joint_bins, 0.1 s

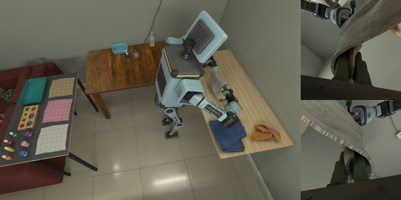R joints 81 45 -104 94 17 45 82, 435 -58 1018, 0 100 3, -83 -2 55, 10. L joints 80 54 -104 92 12 54 85, 433 134 1014, 1 -100 3, 83 -1 -56, 9. Torso joints 505. Base. Camera -349 -890 2207, 5 55 -83, 99 -15 -4

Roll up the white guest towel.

130 127 125 126 130 130 139 13 130 127 125 126 129 129 139 12 128 128 128 128
